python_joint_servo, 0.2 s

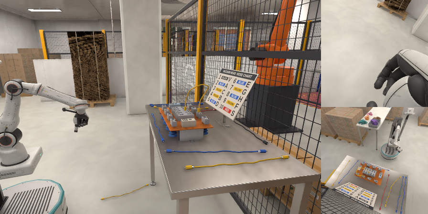R joints 2 10 108 -114 -93 110, 469 122 754, -23 1 -97, 5 100 0, 17, tips 24 39 155, 24 93 156, 9 62 105, -14 57 94, -30 56 85. Torso joints 230. Base. Camera 686 -1471 1368, 29 91 -28, 95 -31 -1
arm.servo_j([0.032, 0.179, 1.878, -1.990, -1.629, 1.918])
arm.gripper.move(0.017)
arm.move_thumb(0.024, 0.039, 0.155)
arm.move_index(0.024, 0.093, 0.156)
arm.move_middle(0.009, 0.062, 0.105)
arm.move_ring(-0.014, 0.057, 0.094)
arm.move_little(-0.030, 0.056, 0.085)
torso.move(0.230)
base.move(0.000, 0.000, 0.000)

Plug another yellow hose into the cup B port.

arm.servo_j([0.031, 0.173, 1.873, -1.988, -1.638, 1.929])
arm.move_thumb(0.024, 0.040, 0.155)
arm.move_ring(-0.014, 0.058, 0.093)
torso.move(0.205)
